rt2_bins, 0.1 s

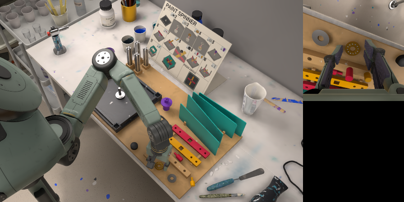R 512 -209 39, 0 0 -100, -42 91 1, 50. Camera 146 -634 1195, 37 48 -80, 78 -62 -1

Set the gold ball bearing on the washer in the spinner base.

0 128 128 128 128 127 128 149
